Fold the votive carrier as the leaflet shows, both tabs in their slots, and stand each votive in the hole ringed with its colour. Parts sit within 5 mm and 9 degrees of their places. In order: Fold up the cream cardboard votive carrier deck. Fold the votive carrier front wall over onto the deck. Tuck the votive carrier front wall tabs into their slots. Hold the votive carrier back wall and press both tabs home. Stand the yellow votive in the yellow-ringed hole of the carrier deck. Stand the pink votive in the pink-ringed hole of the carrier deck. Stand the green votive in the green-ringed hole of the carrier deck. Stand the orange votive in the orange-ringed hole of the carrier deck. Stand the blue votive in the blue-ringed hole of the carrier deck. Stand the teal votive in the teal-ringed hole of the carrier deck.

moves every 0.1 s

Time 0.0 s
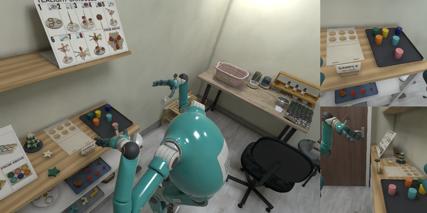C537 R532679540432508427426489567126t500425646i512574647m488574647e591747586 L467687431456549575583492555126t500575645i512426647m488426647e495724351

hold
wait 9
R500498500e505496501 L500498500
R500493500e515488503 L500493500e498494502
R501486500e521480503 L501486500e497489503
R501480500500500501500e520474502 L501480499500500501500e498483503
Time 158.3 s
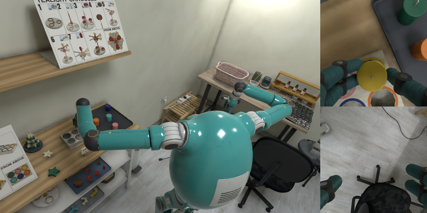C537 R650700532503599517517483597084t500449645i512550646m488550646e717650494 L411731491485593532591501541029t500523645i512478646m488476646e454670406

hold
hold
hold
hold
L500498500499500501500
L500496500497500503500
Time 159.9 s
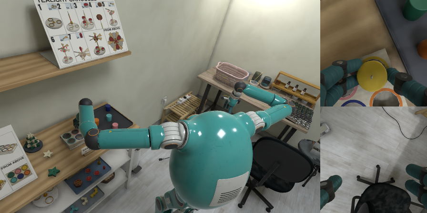C537 R650699532503599517517483597084t500449645i512550646m488550646e717650494 L411734491480594526591508541029t500524645i512478646m488476646e454671408

L500506500
L500506500
L500505500
L500504500
hold
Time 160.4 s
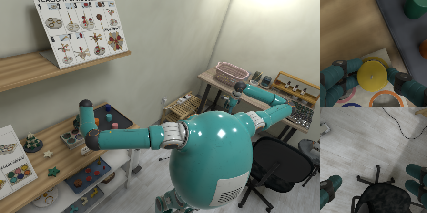C537 R650699532503599517517483597084t500449645i512550646m488550646e717650494 L411736491480594526591508541029t500523645i512478646m488476646e454672408

L500500500
hold
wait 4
Lt500493498i500506498m500508498
Lt500497499i500502499m500503499
Lt500501500i500499500m500499500
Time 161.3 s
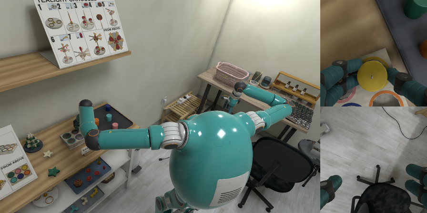C537 R650699532503599517517483597084t500449645i512550646m488550646e717650494 L411736491480594526591508541030t500524645i512478646m488476646e454672408

Lt500502500i500498500m500498500
Lt500503500i500497500m500497500
Lt500504500i500496500m500496500
Lt500504500
Lt500504500m500498500
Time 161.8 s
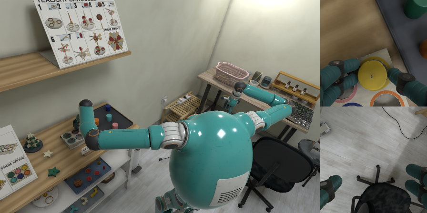C537 R650699532503599517517483597084t500449645i512550646m488550646e717650494 L411736491480594526591508541039t500528645i512473646m488471646e454672408

L500500500t500504500
L500495500
L500487500t500506501i500496500m500497500
L502475501500502500500t500510501i500489500m500490500
L507468502500504500500
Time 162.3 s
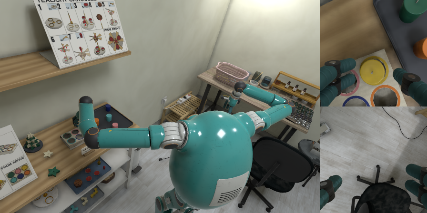C537 R650699532503599517517483597084t500449645i512550646m488550646e717650494 L412729491480594527592508539053t500536645i512467647m488466647e453669408

L521472506502510500500
L536482509503515500500
L543490511504517500500
L545494512504518500500
L544496511502519499500
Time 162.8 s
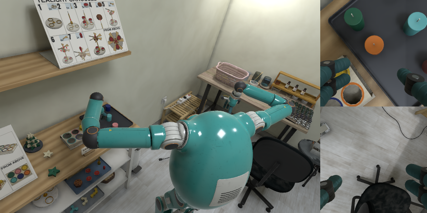C537 R650699532503599517517483597084t500449645i512550646m488550646e717650494 L433721498489592537599507511061t500540646i512462646m488461646e453664403

L543496510501519498500
L541496510500518497500
L539497509498518497500
L537501509497518497500
L532507507497517496500
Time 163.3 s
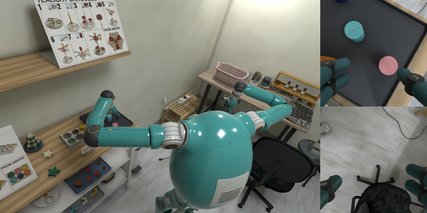C537 R650699532503599517517483597084t500449645i512550646m488550646e717650494 L455720504506593535597502477061t500540646i512462646m488461646e453666408

L521511505498512497500
L510513502499507499500
L503509501500503499500
L500503500
hold
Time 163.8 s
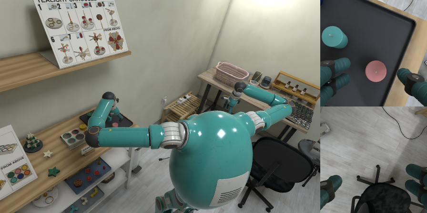C537 R650699532503599517517483597084t500449645i512550646m488550646e717650494 L459724505512594533595500467061t500540646i512462646m488461646e453670411

hold
L501504500t500497500i500503500m500503500
L501509499i500502500m500502500
L501515499t500493499i500505500m500505500
L501519499t500498500i500501500m500501500
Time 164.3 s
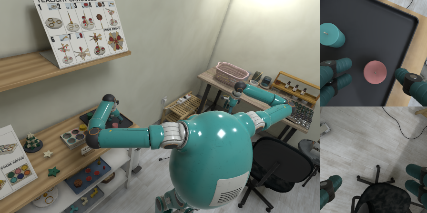C537 R650699532503599517517483597084t500449645i512550646m488550646e717650494 L459729504512594533595499468054t500536645i512465646m488464646e454672410

L501520499t500494499i500505499m500505499
L501517500t500501500i500500501m500501500
L501514500i500500501
L500510499i500499501e502508499
L500505499
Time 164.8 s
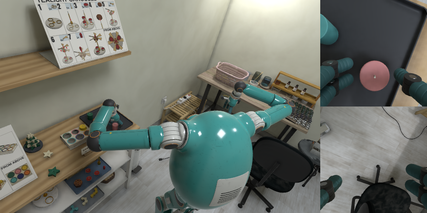C537 R650700532503599517517483597084t500449645i512550646m488550646e717650494 L460737504512594533595499468053t500536645i512465647m488465646e455677410

hold
hold
Lt500496500i500505499m500504500
Lt500488500i500513499m500512500
hold
Lt500492500i500507500m500507500
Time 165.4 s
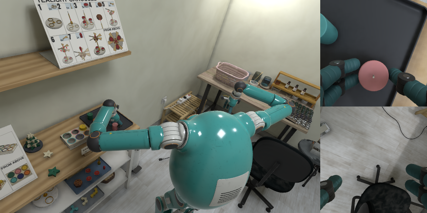C537 R650699532503599517517483597084t500449645i512550646m488550646e717650494 L460737504512594533595500468033t500526645i512476646m488475647e455677410

Lt500498500
Lt500496498i500503499m500503499
Lt500492497i500506498m500506498
hold
Lt500491498i500508498m500508498
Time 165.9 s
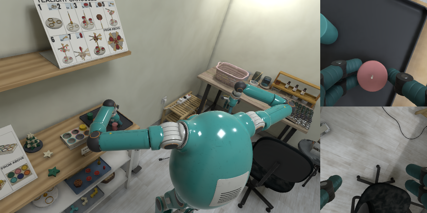C537 R650699532503599517517483597084t500449645i512550646m488550646e717650494 L460737504512594533595500468030t500524644i512477646m488476646e455677410

Lt500491498
hold
Lm500508498
hold
L500499500
L500493501
L498486500
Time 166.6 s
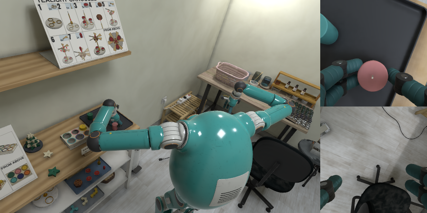C537 R650699532503599517517483597084t500449645i512550646m488550646e717650494 L460736504512594533595500468030t500524645i512478646m488477646e455677410

L492476496503498501500
L483470492505495501500
L469473487508491501500
L457481484510488501500
L451488484508487502500
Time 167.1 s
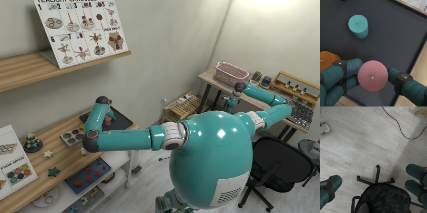C537 R650699532503599517517483597084t500449645i512550646m488550646e717650494 L447723499504589545598505480030t500524645i512478646m488477646e454665399

L449491485505485501500
L449493485501484500500
L450495484498483500500
L450498483494483499500
L451503481491484498500
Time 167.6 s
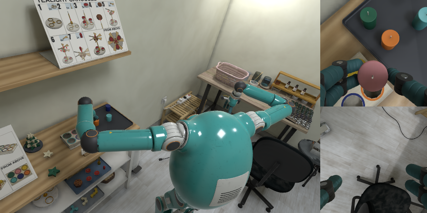C537 R650699532503599517517483597084t500449645i512550646m488550646e717650494 L418719489490589544599506510030t500524645i512478646m488477646e454660395

L457509482490487498500
L464515484491489498500
L478516490494492499500
L491514496497496500500
L498508499498498501500
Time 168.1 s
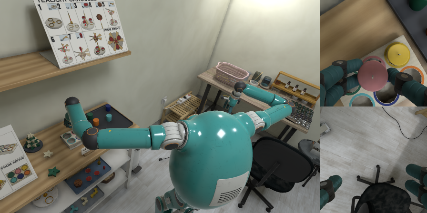C537 R650699532503599517517483597084t500449645i512550646m488550646e717650494 L403726481488594530596504527030t500524645i512478646m488477646e453665403

hold
L500500500
hold
hold
L500502500501500499500
L500504501502500499500
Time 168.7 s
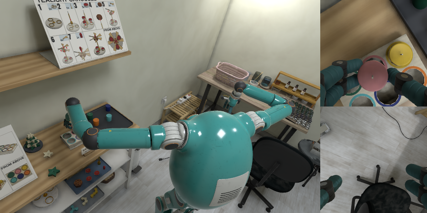C537 R650699532503599517517483597084t500449645i512550646m488550646e717650494 L402727481487595530596504528030t500524645i512478646m488477646e453665403

L499506501502500499500
L499506500502500499500
L500505500
L501505500
L500506500
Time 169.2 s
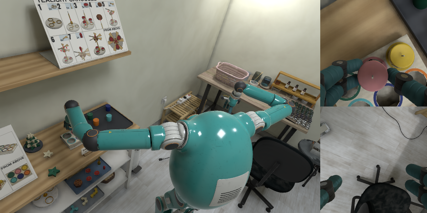C537 R650699532503599517517483597084t500449645i512550646m488550646e717650494 L402730481488594532596502528030t500524645i512478646m488477646e453667403

L500506500
L500505500
L500505500
L500505500
L500505500
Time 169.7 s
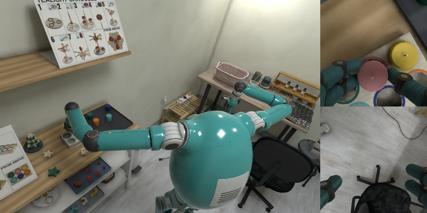C537 R650699532503599517517483597084t500449645i512550646m488550646e717650494 L402733481488594532596502528030t500524645i512478646m488477646e454669403

L500506500
L500506500
L500505500
L500505500
L500505500t500490497i500506499
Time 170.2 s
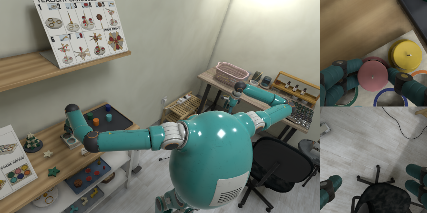C537 R650699532503599517517483597084t500449645i512550646m488550646e717650494 L402736481488594532596503528030t500524645i512478646m488477646e454670403

L500500500
hold
hold
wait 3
Lt500491498i500505499m500506499
Lt500496499i500502499m500503499
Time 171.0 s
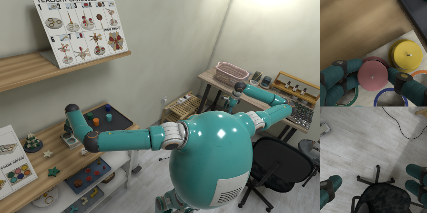C537 R650699532503599517517483597084t500449645i512550646m488550646e717650494 L402736481488594532596503528030t500524645i512478646m488477646e454670403

Lt500501500i500499500m500499500
Lt500502500i500498500m500498500
Lt500503500i500497500m500497500
Lt500504500i500496500m500496500
Lm500496500
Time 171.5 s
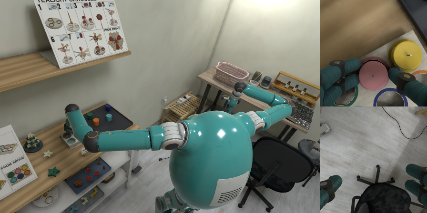C537 R650699532503599517517483597084t500449645i512550646m488550646e717650494 L402736481488594532596503528037t500528645i512474646m488474646e454670403

Lt500502500m500496500
hold
L500496500
L500489500t500502500i500497500m500496501
L500478501t500510500i500489500m500490501
L501469503500499499500i500489500
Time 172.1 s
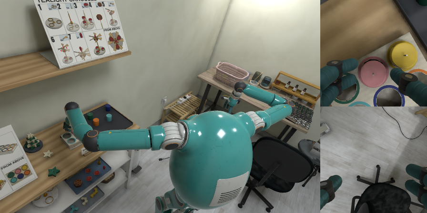C537 R650699532503599517517483597084t500449645i512550646m488550646e717650494 L402731481488594532596503528046t500532645i512470646m488468647e453667403

L504472517503498498500
L508480534506498498500
L511490545506497499500
L513495548505495500500t500501500
L516497548502494501500
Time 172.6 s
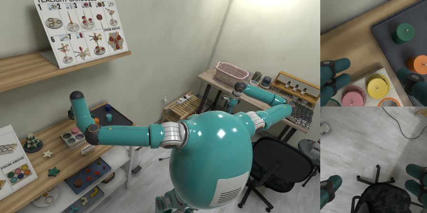C537 R650700532504599517517483597084t500449645i512550646m488550646e717650494 L406721500488591539594498534061t500539645i512462646m488462647e453668413

L518496547499492502500
L518498543496491501500
L517503536495491499500
L512507524496493499500
L505510510
